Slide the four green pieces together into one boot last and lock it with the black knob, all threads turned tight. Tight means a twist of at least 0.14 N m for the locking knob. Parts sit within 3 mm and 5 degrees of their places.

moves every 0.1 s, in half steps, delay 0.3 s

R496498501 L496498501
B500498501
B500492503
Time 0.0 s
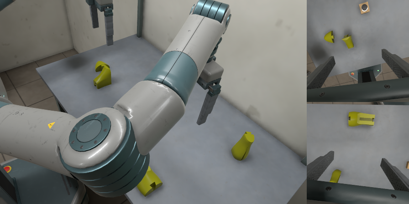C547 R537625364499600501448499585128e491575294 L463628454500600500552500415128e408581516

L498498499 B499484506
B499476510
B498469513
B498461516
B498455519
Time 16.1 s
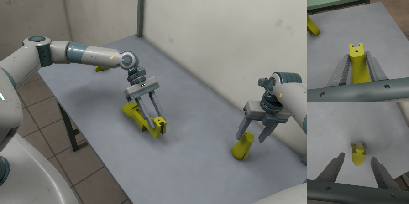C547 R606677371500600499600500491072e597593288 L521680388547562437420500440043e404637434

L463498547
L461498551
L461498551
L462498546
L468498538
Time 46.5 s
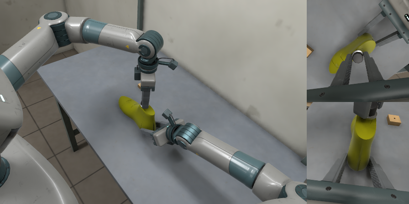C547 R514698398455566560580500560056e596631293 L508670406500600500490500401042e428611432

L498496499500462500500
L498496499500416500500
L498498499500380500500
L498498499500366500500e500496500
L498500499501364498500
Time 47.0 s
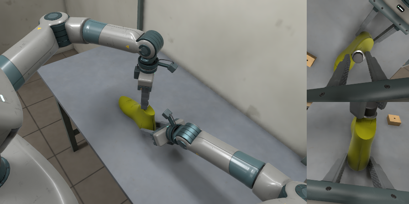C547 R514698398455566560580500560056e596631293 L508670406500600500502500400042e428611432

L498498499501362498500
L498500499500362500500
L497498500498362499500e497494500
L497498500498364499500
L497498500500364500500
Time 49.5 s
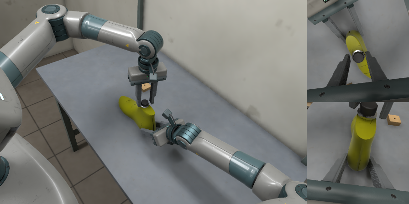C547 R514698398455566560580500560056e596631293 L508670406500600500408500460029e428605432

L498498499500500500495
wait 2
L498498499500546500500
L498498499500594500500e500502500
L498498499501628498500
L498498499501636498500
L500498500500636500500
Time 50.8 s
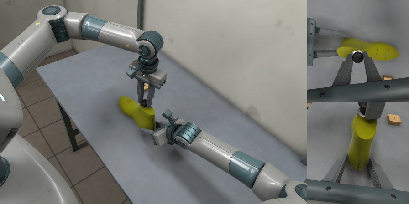C547 R514698398455566560580500560056e596631293 L508670406499600500427500568028e428607432

L500498500500636500500
L500498500500636500500
L500498500500638500500
L498498499501638498500
L498498499501638498500
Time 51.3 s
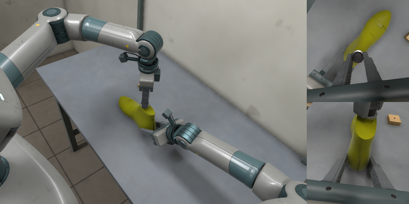C547 R514698398455566560580500560056e596631293 L508671406500600500523500597028e428608432

L498498499501636498500e500502500
L498498499500636500500
L498498499500636500500
L498498499500638500500
L500498497500638500500
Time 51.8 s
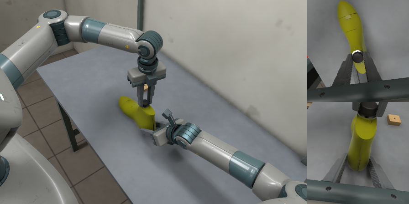C547 R514698398455566560580500560056e596631293 L508671406500600500596500527028e428609433

L500498497500638500500
L498498499500636500500
L498498499500636500500
L498498499500638500500e500500500
L498498499500634500514
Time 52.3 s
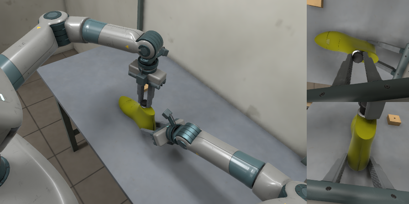C547 R514698398455566560580500560056e596631293 L508671406500600500571500430028e428611432

L498498499500600500500
L498498499500554500500
L498498499
L498498499501500498500
L498498499501462498500
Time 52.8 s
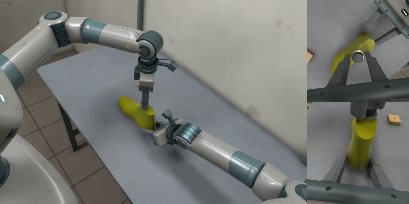C547 R514698398455566560580500560056e596631293 L508671406500600500485500401042e428611432

L498498499500416500500
L498498499500380500500
L500498497500368500500
L500498497500364500500
L500498497498364499500e500496500
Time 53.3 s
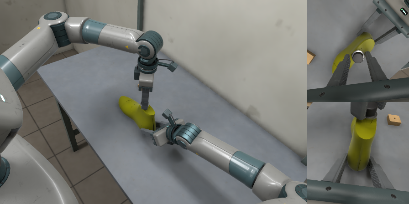C547 R514698398455566560580500560056e596631293 L508671406500600500512500401042e428611432

L498498499498364499500
L497498498500364500500
L497498498500364500500
L498498499500364500500
L498498499500364500500
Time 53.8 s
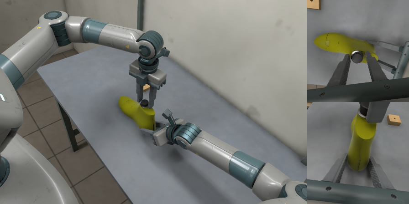C547 R514698398455566560580500560056e596631293 L509671406500600500592500460042e428610432

L498498499500364500500e500494500
L498498499500364500500
L498496499500364500500
L498498499500364500500
L498498499500364500500
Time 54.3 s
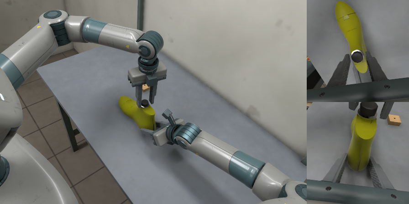C547 R514698398455566560580500560056e596631293 L509671406500600500580500560042e428609432

L498498499501364498500e497492500
L498498499501364498500
L497498498500364500500
L498498499500364500500
L498498499500364500500
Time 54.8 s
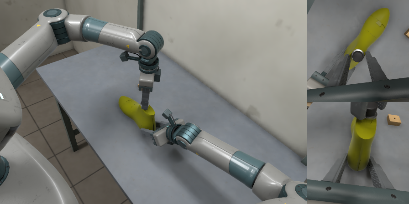C547 R514698398455566560580500560056e596631293 L509671406500600500488500599042e428607432

L498498499500364500500e504492498
L497498498500364500500
L498498499500364500500
L498498499500364500500
L498498499500394500500
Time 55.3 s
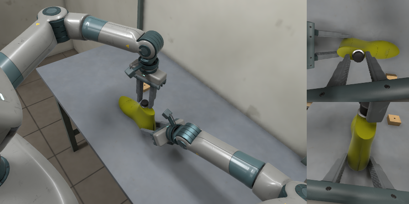C547 R514698398455566560580500560056e596631293 L509670406500600500408500538042e428606432

L498498499500438500482
hold
hold
hold
L498498499
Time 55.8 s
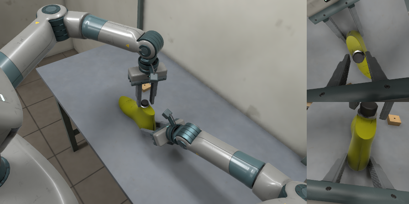C547 R514698398455566560580500560056e596631293 L508671406500600500408500461029e428605432

L498498499501500498495
hold
hold
L500498500500508500500
L500498500500548500500
L498498499500592500500
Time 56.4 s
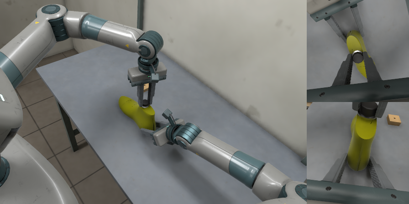C547 R514698398455566560580500560056e596631293 L508671406500600500408500461028e428605432

L498498499501624498500e503504500
L498498499501634498500
L500498500501636498500
L500498500500636500500
L501498498500636500500
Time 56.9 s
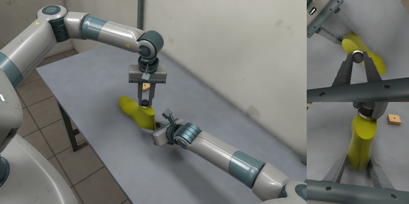C547 R514698398455566560580500560056e596631293 L508671406500600500401500515028e428606432

L501498498501636498500
L501498498500636497500
L500498497500636497500
L500498497500636500500
L500498497500636500500e503506500
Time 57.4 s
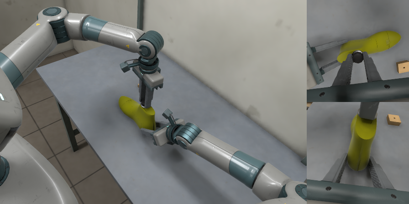C547 R514698398455566560580500560056e596631293 L508670406500600500463500593028e428608432

L501498498500636500500
L501498498498636499500
L500498497498636499500
L500498497501636498500
L500498497501638498500e500502500
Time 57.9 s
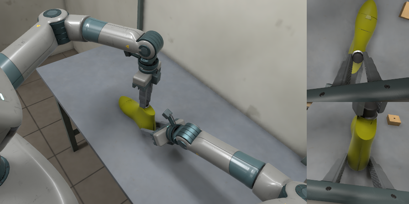C547 R514698398455566560580500560056e596631293 L508671406500600500562500578028e428609432

L500498497501638498500
L500498497500636500500
L498498499498636499500
L498498499498636499500
L498498499498636499500
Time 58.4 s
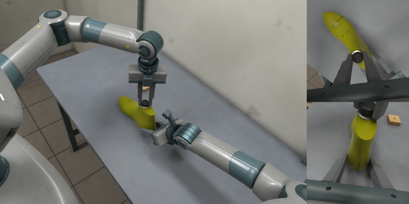C547 R514698398455566560580500560056e596631293 L508671406500600500599500484028e428610432

L500498497501636498500
L500498497501636498500
L500498497500634500514e500500500
L498498499500598500500
R498498499500500500500 L498498499500554500500
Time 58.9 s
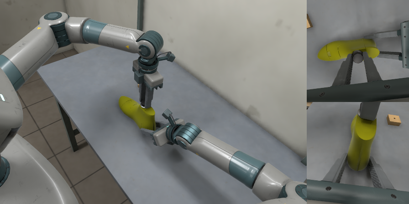C547 R514698398455566560580500560056e596631293 L509671406500600500536500407028e428612432

hold
L496498499500500500500
L497498500500462500500
L498498499500416500500
L498498499500382500500
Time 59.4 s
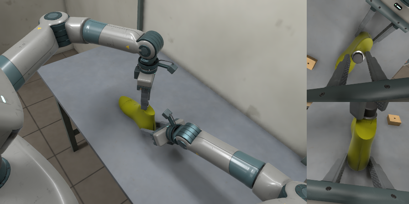C547 R514698398455566560580500560056e596631293 L509671406500600500481500402042e428611432

L498498499500370500500
L498498499500366500500
L498498499500366500500
L498498499500366500500
L498498499500366500500e500494500
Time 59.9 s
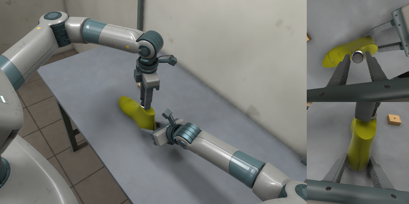C547 R514698398455566560580500560056e596631293 L509671406500600500550500413042e428611432

L498498499500366500500
L498498499500366500500
L498500499500366500500
L498500499500366500500
L498498499500366500500
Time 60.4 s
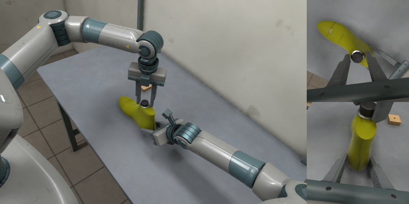C547 R514698398455566560580500560056e596631293 L509671406500600500600500499042e428610432

L500498497501366498500e500496500
L500498497501366498500
L497498498501366498500
L496498499498366499500
L497498500498366499500e497492500
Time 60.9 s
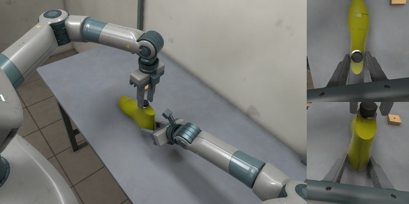C547 R514698398455566560580500560056e596631293 L509671406500600500552500586042e428609432

L498498499500366500500
L498498499500364500500
L500498497500366500500
L498498499500366500500
L498498499500366500500
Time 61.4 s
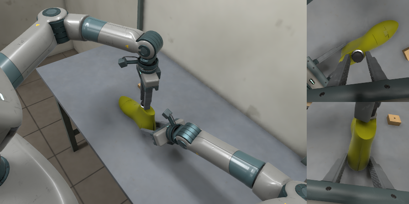C547 R514698398455566560580500560056e596631293 L509671406500600500453500588042e428607432

L498498499500366500500
L497498498500366500500e501490498
L497498498500394500500
L498498499500438500482
hold
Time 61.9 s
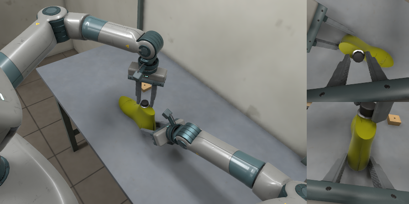C547 R514698398455566560580500560056e596631293 L509671406500600500400500504042e428606432

hold
hold
L498498499
L498498499500500500495
hold
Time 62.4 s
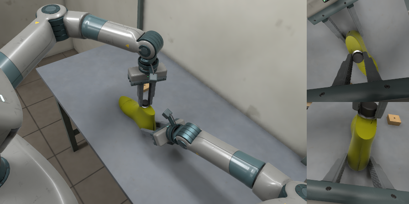C547 R515698398455566560580500560056e596631293 L509671406500600500406500467028e428605432

hold
L498498499500548500500
L498498499500596500500
L498498499501628498500
L498498499501636498500
L498498499501636498500
L498498499500638500500e503506500
L498498499500638500500
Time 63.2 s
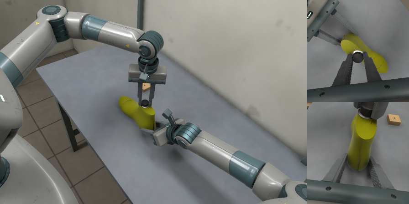C547 R515698398455566560580500560056e596631293 L508671406500600500402500522028e428607432

L500498497500638500500
L500498497500638500500
L500498497500638500500
L498498499500638500500
L498498499501636498500e500502500
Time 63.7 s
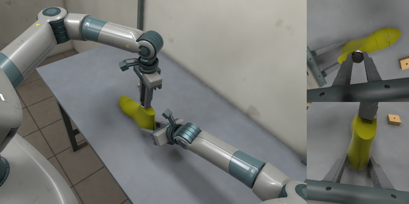C547 R515698398455566560580500560056e596631293 L508671406500600500472500596028e428608432

L498498499501636498500
L498498499500638500500
L500498500500638500500
L500498500500638500500
L498498499501638498500
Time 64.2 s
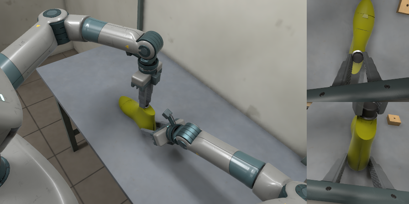C547 R515698398455566560580500560056e596631293 L508671406500600500570500572028e428609432

L500498497501638498500
L500498497500632500500
L500498497500616500500
L500498497498596499500
L498498499498584499500e500500500
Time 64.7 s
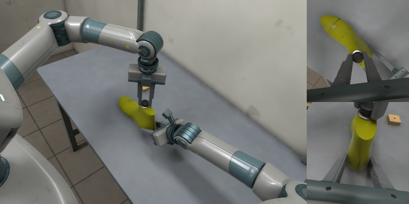C547 R515698398455566560580500560056e596631293 L508671406500600500597500474028e428611432

L498498499498580499500
L498498499500580500500
L498498499500578500500
L500498497500578500500
L500498497500580500500
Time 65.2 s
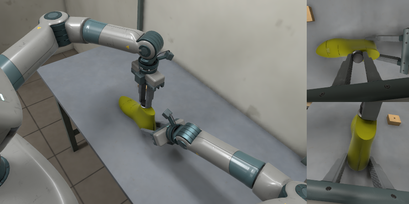C547 R515698398455566560580500560056e596631293 L509671406500600500555500416028e428611432

L500498497501580498500
L500498497500574497500
L497498498498550499500
L497498498500526500500
hold
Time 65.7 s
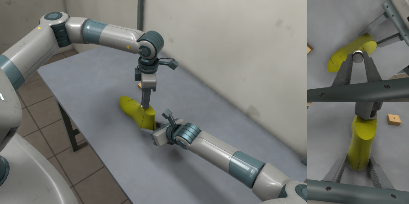C547 R515698398455566560580500560056e596631293 L509671406500600500498500400029e428612432

hold
hold
R497498498500500500538 L500500497500500500518
hold
R497498498
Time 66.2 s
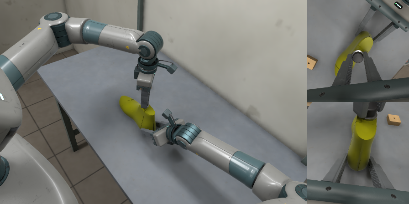C547 R515698398455566560580500560056e596631293 L508671406500600500481500402028e428612432

hold
L498498499500500500514
R507486488 L498476499
R522464469 L498444499
R536444450 L498408499
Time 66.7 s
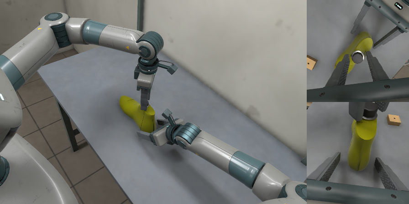C547 R514698397455566560580500560094e596631293 L509671406500600500481500402060e429612432

R542430436e527428432 L497390498
R545426431e526424424 L497392498e506436492
R544422433 L497404498
R539428439 L498432499
R533436447 L498462499
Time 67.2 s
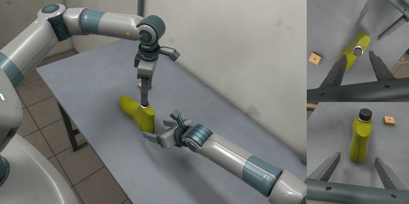C547 R522687387455566561580499560094e601620281 L509653406500600500481500402060e429602432

R523456464
R510476480
hold
hold
hold
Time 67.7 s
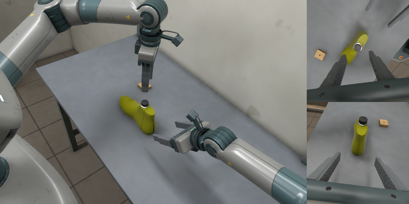C547 R529675377455566561580500560094e603611266 L509644406500600500482500402060e430596431

hold
hold
hold
hold
hold
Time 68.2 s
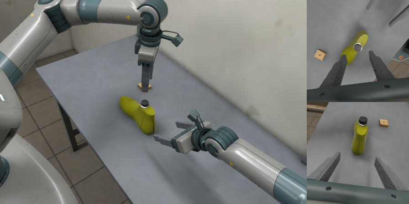C547 R530675377455566560580500560094e603611266 L509645406500600500482500402060e430596431

hold
hold
hold
hold
hold
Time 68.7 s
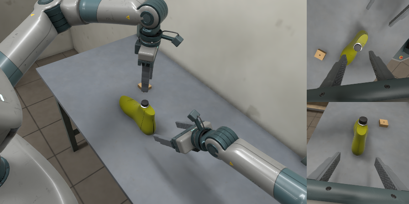C547 R530675377455566560580500560094e603611266 L509645406500600500482500402060e430596431

done
